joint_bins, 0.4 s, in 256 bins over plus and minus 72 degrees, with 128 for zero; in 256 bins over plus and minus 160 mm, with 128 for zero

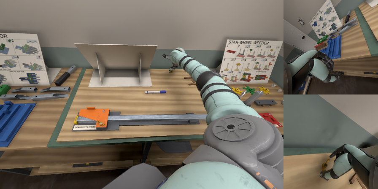R joints 49 61 -34 41 59 -69 94, 567 -656 44, 18 5 -98, 23 -97 -1, 33, tips 13 8 105, 13 70 106, 5 37 62. L joints 22 80 -15 133 79 -95 92, 421 326 146, 0 0 -100, -98 -18 0, 32, tips 13 -17 105, 18 -61 106, 3 -62 106. Torso joints 266. Base. Head -33 44. Camera 115 -45 551, 53 -40 -75, -55 -84 6

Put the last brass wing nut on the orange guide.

129 126 127 124 127 131 126 103 128 130 128 128 126 128 128 128 128 128 128 128 128 128 128 128 100 128 128 128 128 128 128 128 128 128 128 128 128 128 128 128
